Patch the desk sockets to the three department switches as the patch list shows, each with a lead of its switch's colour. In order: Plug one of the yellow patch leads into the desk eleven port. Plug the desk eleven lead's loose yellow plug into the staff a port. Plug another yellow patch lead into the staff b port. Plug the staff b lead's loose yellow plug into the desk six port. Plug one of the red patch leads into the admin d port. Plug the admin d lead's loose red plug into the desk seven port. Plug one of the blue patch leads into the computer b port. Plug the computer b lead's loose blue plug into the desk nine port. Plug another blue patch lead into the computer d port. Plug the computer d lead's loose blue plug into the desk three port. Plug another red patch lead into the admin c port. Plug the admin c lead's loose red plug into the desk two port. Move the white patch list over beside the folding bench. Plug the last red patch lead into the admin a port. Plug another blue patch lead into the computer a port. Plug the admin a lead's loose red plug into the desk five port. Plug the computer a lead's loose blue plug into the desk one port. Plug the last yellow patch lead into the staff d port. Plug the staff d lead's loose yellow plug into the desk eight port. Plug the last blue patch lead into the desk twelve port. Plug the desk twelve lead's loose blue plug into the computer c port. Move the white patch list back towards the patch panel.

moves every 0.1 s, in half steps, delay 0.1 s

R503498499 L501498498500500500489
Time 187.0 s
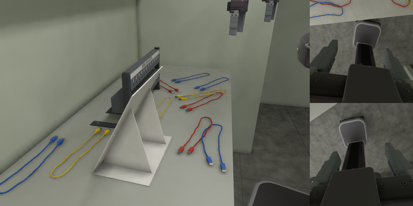C525 R643541579500600500551500586094e696446555 L587549526499600500552501586094e631450489

R504498505502502501500 L499496493501498503500
R510500514505504503492 L494494481503494506470
R521500533511510508500 L486486461505488512500
R532498555518516514491 L477478436509482518480
R541498573523520516500 L469476416509478525500
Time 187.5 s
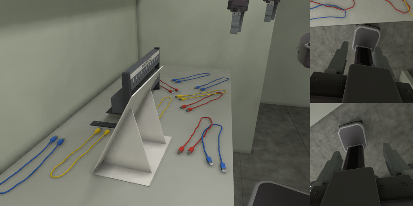C525 R645541585496600506556497583077e698446554 L584547520493600503546501589039e633449486

R548498586527524517492e526498480 L462478404508474531495
R551498592529526517500e518498478 L458482399507472533500
R550498594531526518492e513500480 L457488396505472534500
R549498596531526518500e503502486 L457492396503472533500
R551496597531528518492e494502495 L455494395500472534500
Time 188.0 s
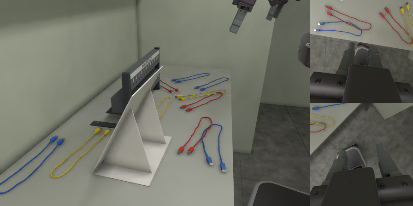C525 R658541608483593531574491567061e704446549 L573543494464593507523502597029e645446474

R554496596531528518500e488502505 L456494394500472534500
R554496596531526518492 L457494392500474534500
R548494581526522516500 L465492407499478529500
R536494557519516512500e496516507 L475494431499484520500e499500497
R530494543514512507500e499516502 L482494443499486515500e489498494
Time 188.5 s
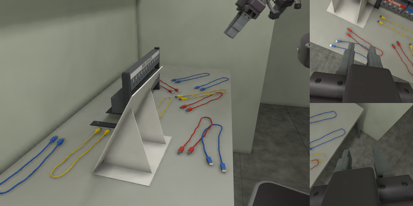C525 R670541631478580557588491546045e700447552 L563542470440580498501503600029e647446472

R527492539513512505500e497506510 L485494447500488513500e489498494
R526492536512512506500e493498521 L486492450500488513500e489500494
R531496548516514508492e493498535 L479494441500486518500e482506491
R545494573523520512500 L469492416499480524500e468508483
R553496584527524517487 L464492400497476528500e458512476
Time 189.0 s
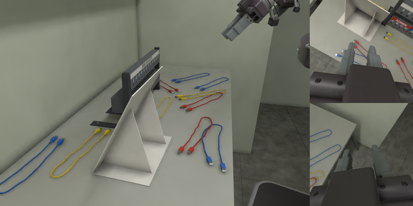C525 R677540643480570568593493535037e699448558 L557541455430570491488501599029e644447471

R551494580526524516500 L465492398494474529500
R541494564522520514500 L473494414493478526500
R530496543516514508500 L481494441495484518500
R518498523509508505500 L491496466496490512500
R508498511 L497498485
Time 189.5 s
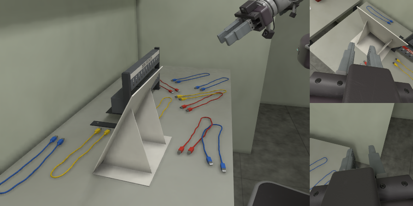C525 R687540660485554583598499518030e699452572 L550540435420554476471499596029e633450464

R503498504502502501497
hold
L500498500
hold
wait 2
R501508498e499500502 L500508500e504510502
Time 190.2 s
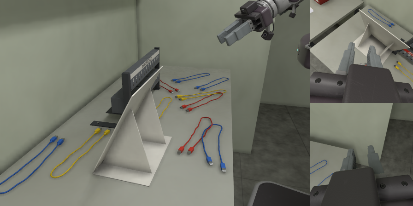C525 R687539661486553584599500517027e699453573 L549539434419553474470500595029e632451464

R501524498e502520505 L500524500e501524503
R501538503e500540500 L502538501e502540501
R499548502e500552500 L500548500e502550501
R500554500e501552503 L501554498e498552499
R501550498e500550504 L501552498e496548498
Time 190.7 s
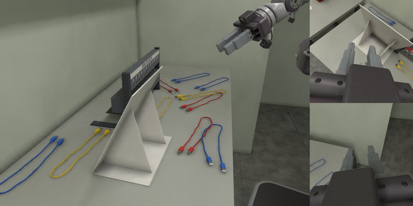C525 R687548661486553584599500517027e699460574 L549547434419553474470500595029e632459464

R501542498e501544498 L502542501e502544501
R500528500e500536491 L502528501e509534505
R500512500 L500512500
hold
hold
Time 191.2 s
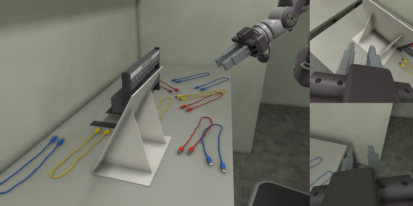C525 R687557661486553584599500517027e699470573 L549557434419553474470500595029e632469464

hold
hold
B502502502
B508509507
B516519515
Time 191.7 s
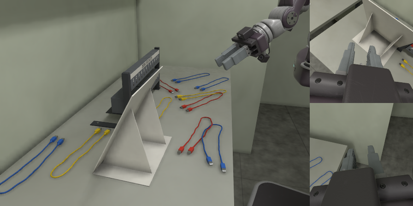C525 R686557661485553584598500517027e698470574 L549557433419553474469500595029e632469464

B523528523
B530536530
L491506495 B535543534
B539548538
B540549540
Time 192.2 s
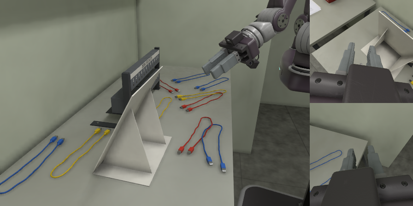C525 R647557651477553582596500527027e672470567 L535557411422553466460500592029e616469451

B540549540
B538547538
B535543535
B530537530
B524529524
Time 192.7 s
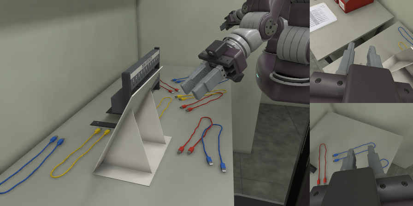C525 R596557632466553578591500541027e633470552 L519558377428553455447500585029e594469429

B517520517
B509510509
hold
hold
R505500503
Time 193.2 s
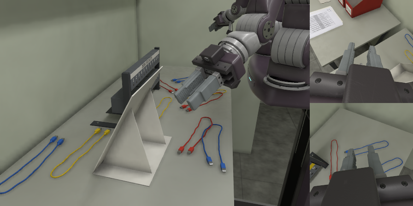C525 R582557625462553576590500545027e619470545 L516557367430553452444500583029e587468420

hold
hold
hold
hold
hold
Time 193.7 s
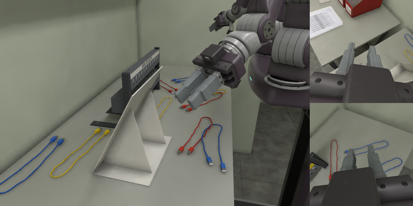C525 R582557625462553576589500545027e619470545 L516557367430553452444500583029e587469420

R497508496500494500500
R489520490499488497500
R476540481498478495500
R466558471498466495500
R459574463497458494500
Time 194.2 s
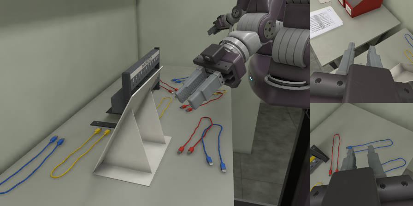C525 R579564622455555570583498555027e618471548 L516557367430553452444500583029e587469420

R454582458497452494500
R455584456497450494500
R456586455497450494500
R454586454496450491500
R455586452496450491500
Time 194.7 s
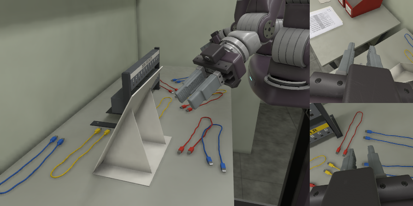C525 R567586611433560544552495585027e613483567 L516557368430553452444500583029e587469420

R457584453497450494500
R459584454497450494500
R461586453496450491500
R461586453496450491500
R461584453497452492500
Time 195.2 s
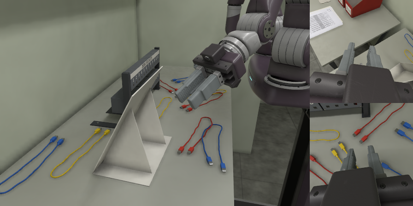C525 R555610599426567508508496600027e605501582 L516557368430553452444500583029e587469420

R463582454497452492500
R467576456497456492500
R474566464499462493500
R482546475498472495500
R490526484499482497500
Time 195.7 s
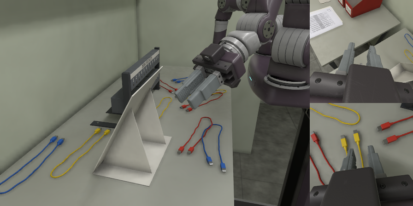C525 R546630588434572478468499595027e593520588 L516557368430553452444500583029e587469420

R497510492
R500502496
hold
hold
hold
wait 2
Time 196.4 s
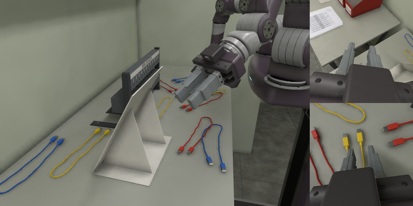C525 R545633586436572475463500593027e591524589 L516557368430553452444500583029e587469420

R503496499
hold
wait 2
R495502497
R489504494
R479510489500502500500
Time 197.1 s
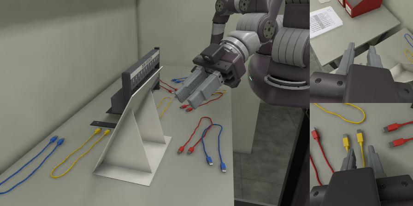C525 R545633586436572475463500593027e591524589 L516557368430553452444500583029e587469420

R469516486500504500500
R464520483500504500500
R462522482500504500500
R472526485
R482526491
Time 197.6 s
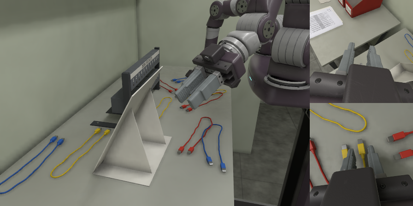C525 R535638582435572476466500594027e583528585 L516557368430553452444500583029e587469420

R491524495
R496520498
R500512500
R503506499
R501506498
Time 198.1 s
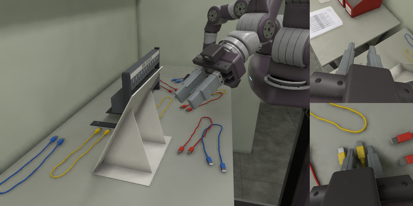C525 R533643581435572476466500594027e581534585 L516557367430553452444500583029e587469420

hold
hold
R501502498
R503494499
R504482500
R510468503
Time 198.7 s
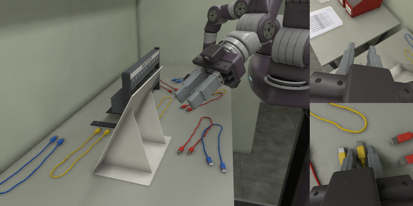C525 R534643581435572477466500594027e581534584 L516557368430553452444500583029e587469420

R523464508
R537466510
R541472512
R538480513
R527486509
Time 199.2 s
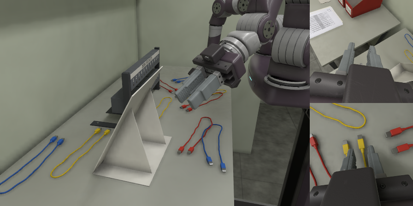C525 R541635584435572477466500594027e586526586 L516557368430553452444500583029e587469420

R516492504
R508496502
hold
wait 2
R497500496
R489504494500498500500
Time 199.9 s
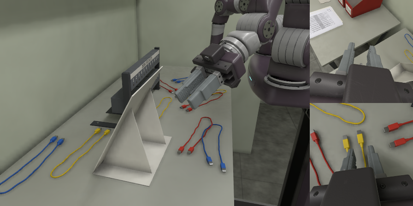C525 R544633585435572476466500594027e590524588 L516557368430553452444500583029e587469420

R478510491500496500500
R469514486500494500500
R462516482500492500500
R461520484500492500500
R471522487502494501500
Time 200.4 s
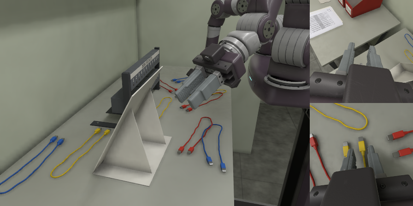C525 R537637582436572473462501592027e584528586 L516557368430553452444500583029e587469420

R484524492
R493522496499498502500
R496518498
R501514498
R501508498
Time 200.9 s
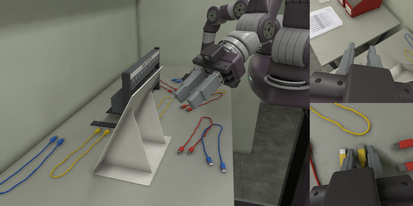C525 R532643581437572471459500591027e580535585 L516557368430553452444500583029e587469420

hold
R501508498
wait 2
R501502498
R503496499
R504482500
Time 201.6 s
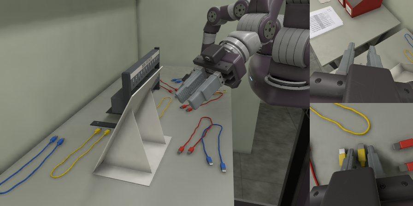C525 R532643580436572471459500591028e580535585 L516557367430553452444500583029e587469420

R510468503
R523464508
R536466512
R541472517
R536480517500500500500
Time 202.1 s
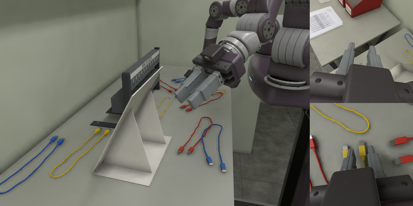C525 R537637582437572471459500591027e584528586 L516557367430553452444500583029e587469420

R526486511
R515490506
R508496502
hold
hold
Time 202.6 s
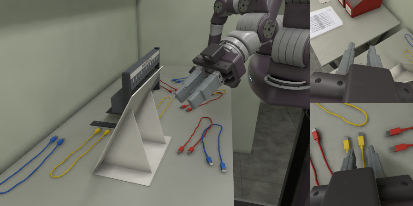C525 R543633585437572471459500591027e589525588 L516557368430553452444500583029e587469420

hold
R495502497
R488506494
R475514487
R468520483500502500500
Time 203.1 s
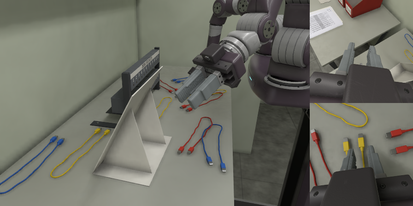C525 R540635584437572471459500591027e588526588 L516557368430553452444500583029e587469420

R470526484
R477528488
R488526494
R495522497
R501516498
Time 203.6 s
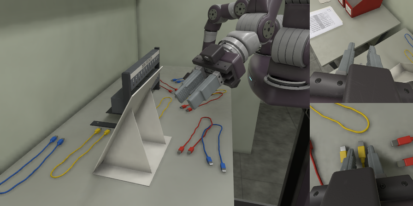C525 R534642581437572472460501591027e582533585 L516557368430553452444500583029e587469420

R500510500
hold
hold
hold
R501502498
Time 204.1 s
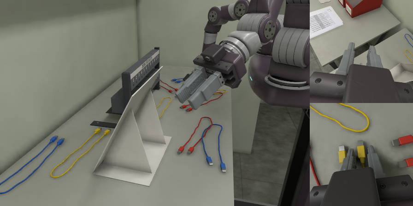C525 R534643581436572472459500591027e581535586 L516557367430553452444500583029e587469420

R501500498499502497473
hold
R502500496500500500500
hold
R501498498
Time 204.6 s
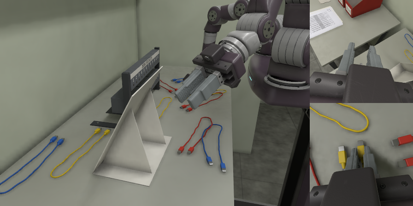C525 R534643581436572473460500592014e581535585 L516557368430553452444500583029e587469420

R501490498
R503480499
R503462499
R501446498
R501438498
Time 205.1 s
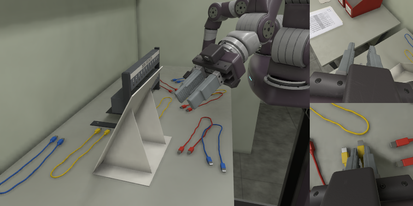C525 R534638581436572473460500592014e582531585 L516557368430553452444500583029e587469420

R501440498
R500454500
R500470500
R500486500
hold
